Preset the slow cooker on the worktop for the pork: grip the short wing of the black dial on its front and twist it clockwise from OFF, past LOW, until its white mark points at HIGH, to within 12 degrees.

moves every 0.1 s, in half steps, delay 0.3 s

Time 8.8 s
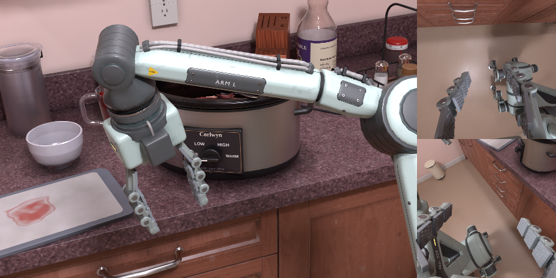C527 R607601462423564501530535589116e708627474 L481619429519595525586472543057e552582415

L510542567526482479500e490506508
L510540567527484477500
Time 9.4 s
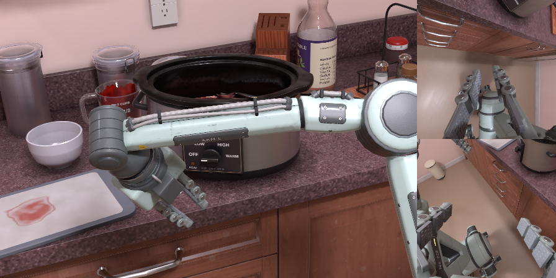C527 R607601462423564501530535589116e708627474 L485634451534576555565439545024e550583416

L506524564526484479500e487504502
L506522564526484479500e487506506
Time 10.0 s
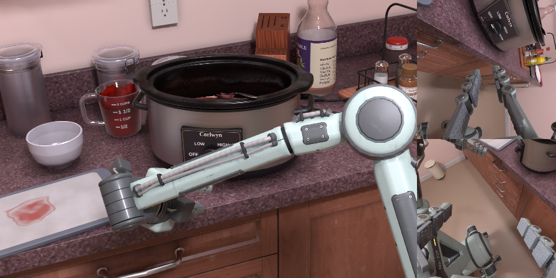C527 R607601462423564501530535589116e708627474 L487642473536547581538414533024e546585419

L502518564526482479500
L501516559526484479500
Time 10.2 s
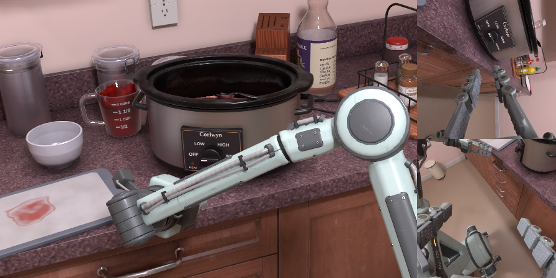C527 R607601462423564501530535589116e708627474 L488644480534536587529408527024e544587420

L500514555524484480500
L499512547519486483500e492522519
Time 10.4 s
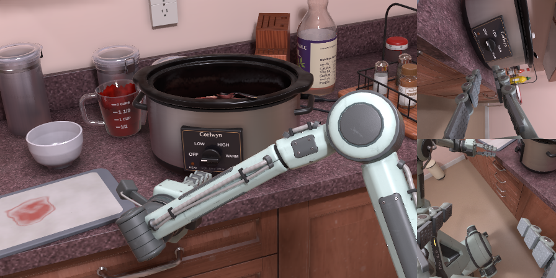C527 R607601462423564501530535589116e708626474 L488647487531524592519404519024e543589422

L499508536515490487500e499524524
L501506527512492490500e504520523
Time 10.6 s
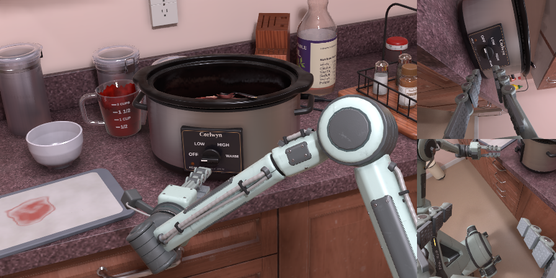C527 R607601462423564501530535589116e708627474 L488648493527513596510401510024e541591424

L501504515
hold
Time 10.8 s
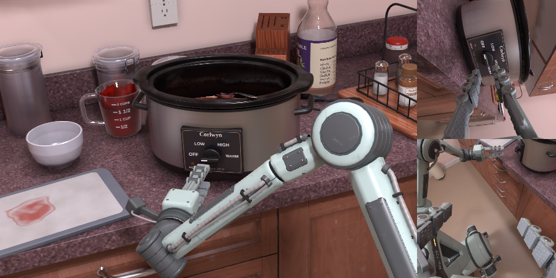C527 R607601462423564501530535589116e708627474 L488650498522505597503400504024e540593425

hold
hold
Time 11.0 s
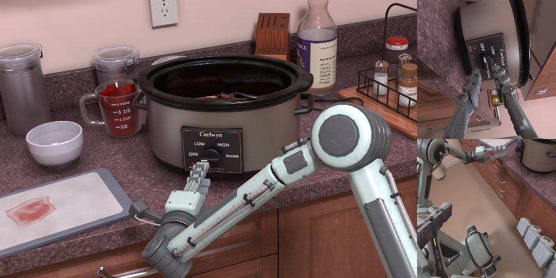C527 R607601462423564501530535589116e708627474 L488650500520500598500400500024e540595428

hold
hold
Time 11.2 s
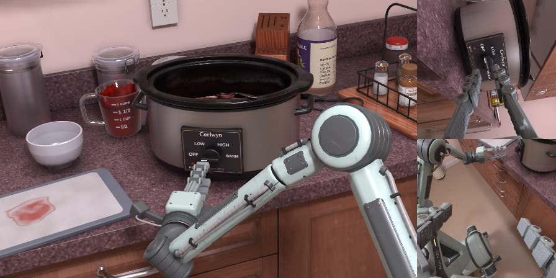C527 R607601462423564501530535589116e708627474 L488650501520500598500400500024e540596429

hold
hold
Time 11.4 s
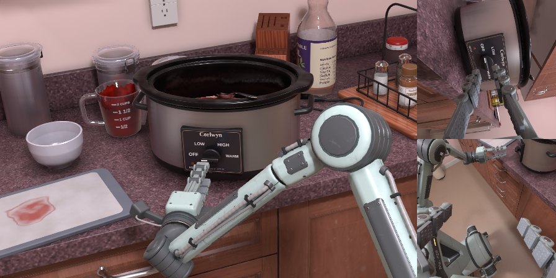C527 R607601462423564501530535589116e708627474 L488650501520500598500400500024e540596429

hold
hold
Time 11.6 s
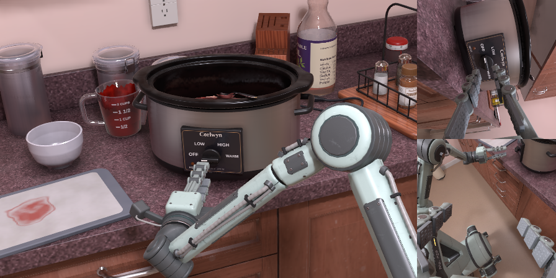C527 R607601462423564501530535589116e708627474 L488650500520500598500400500024e540596429

hold
hold
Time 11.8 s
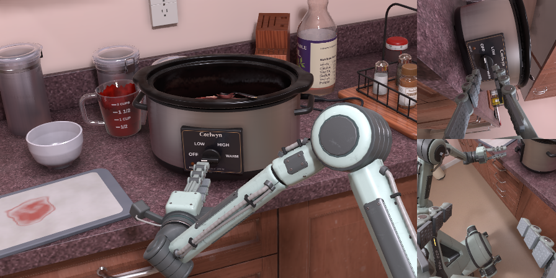C527 R607601462423564501530535589116e708627474 L488650500520500598500400500024e540596429

hold
hold
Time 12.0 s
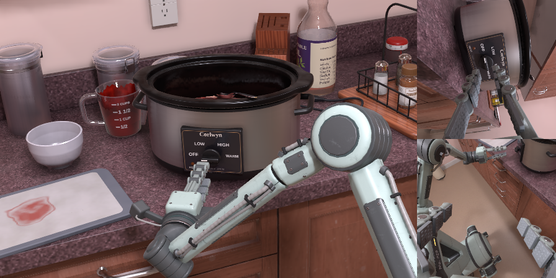C527 R607601462423564501530535589116e708627474 L488650500520500598500400500024e540596429

hold
hold
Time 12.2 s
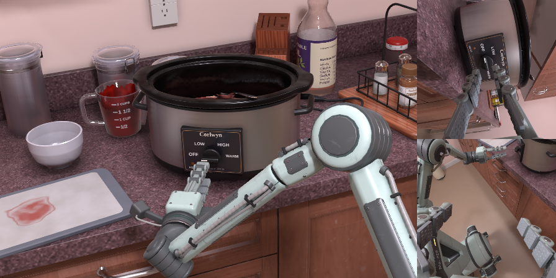C527 R607601462423564501530535589116e708627474 L488650501520500598500400500024e540596429

hold
hold
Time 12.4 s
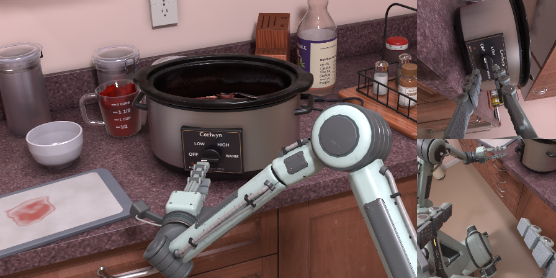C527 R607601462423564501530535589116e708627474 L488650501520500598500400500024e540596429

hold
hold
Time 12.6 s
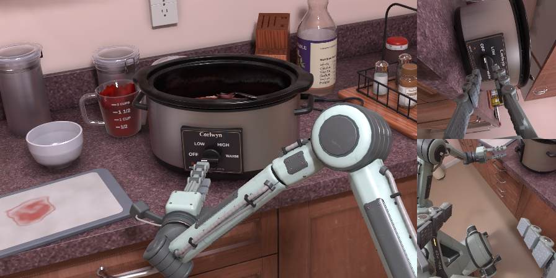C527 R607601462423564501530535589116e708627474 L488650501520500598500400500024e540596429

hold
hold
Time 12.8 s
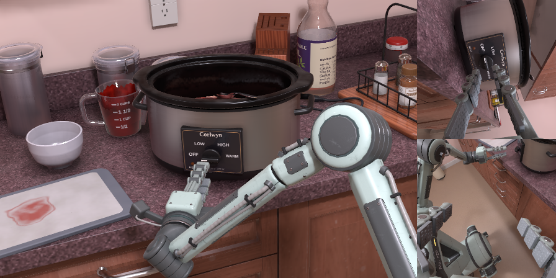C527 R607601462423564501530535589116e708627474 L488650501520500598500400500024e540596429

hold
hold
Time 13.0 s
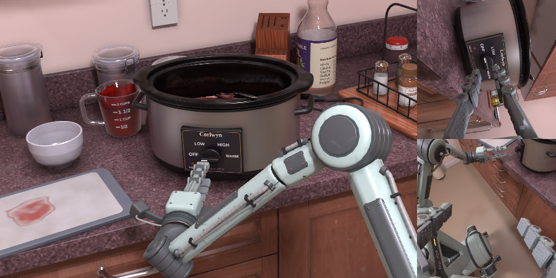C527 R607601462423564501530535589116e708627474 L488650501520500598500400500024e540596429

hold
hold
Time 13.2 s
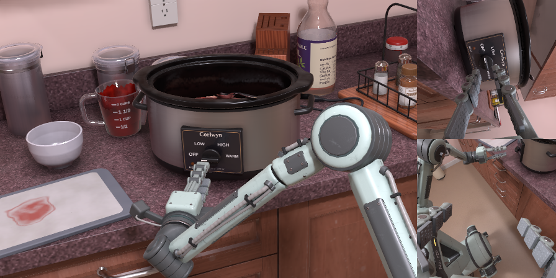C527 R607601462423564501530535589116e708627474 L488650500520500598500400500024e540596429

hold
hold
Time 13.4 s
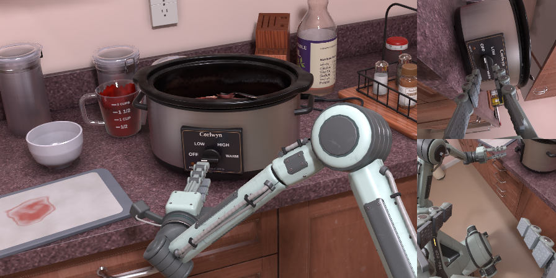C527 R607601462423564501530535589116e708627474 L488650500520500598500400500024e540596429

hold
hold
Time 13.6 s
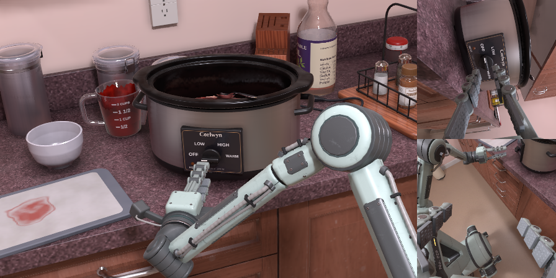C527 R607601462423564501530535589116e708627474 L488650500520500598500400500024e540596429

hold
hold
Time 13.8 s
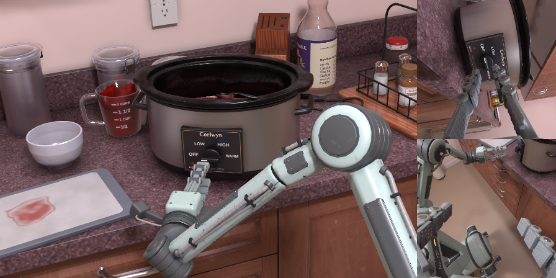C527 R607601462423564501530535589116e708627474 L488650500520500598500400500024e540596429

hold
hold
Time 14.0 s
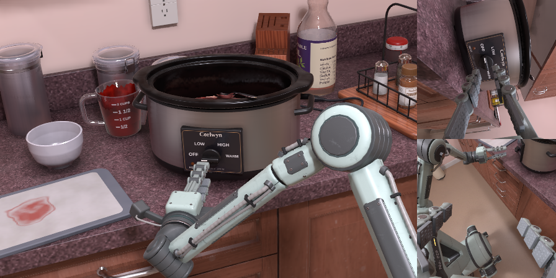C527 R607601462423564501530535589116e708627474 L488650500520500598500400500024e540596429

hold
hold
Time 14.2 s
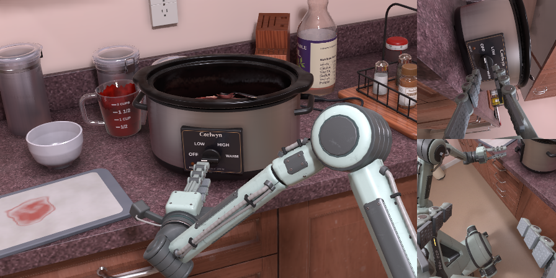C527 R607601462423564501530535589116e708627474 L488650500520500598500400500024e540596429

hold
hold
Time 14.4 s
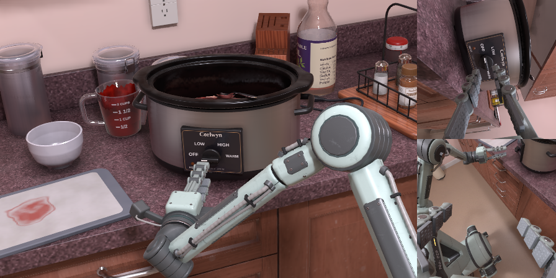C527 R607601462423564501530535589116e708627474 L488650500520500598500400500024e540596429

hold
hold
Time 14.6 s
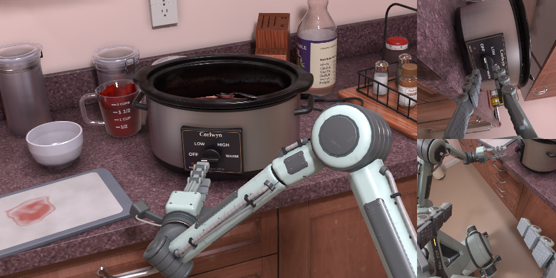C527 R607601462423564501530535589116e708627474 L488650500520500598500400500024e540596429

hold
hold
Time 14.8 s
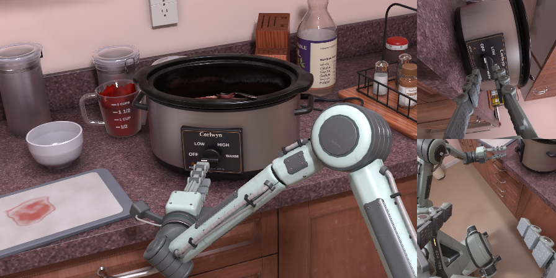C527 R607601462423564501530535589116e708627474 L488650500520500598500400500024e540596429

L504500521e513514519
L509502540e528528536
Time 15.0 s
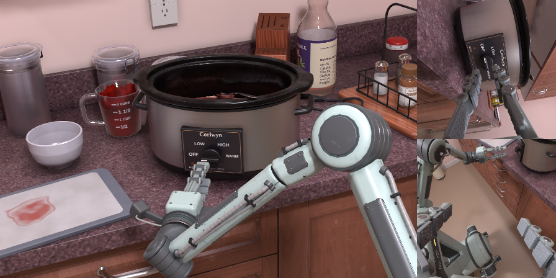C527 R607601462423564501530535589116e708627474 L488650500520500598500400500024e540596429

L513504549e533534539
L509502547e530532534
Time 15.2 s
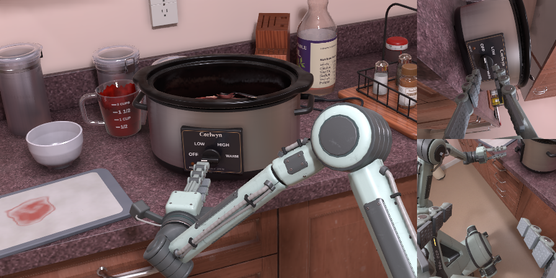C527 R607601462423564501530535589116e708627474 L488650501520500598500400500024e540596429

L507500538e520520522
L505500527
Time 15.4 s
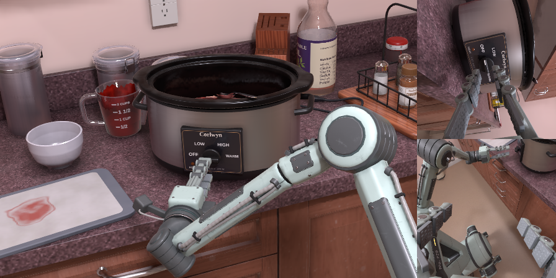C527 R607601462423564501530535589116e708627474 L489651506520500598500400500024e543598432

L505500517
L504500511
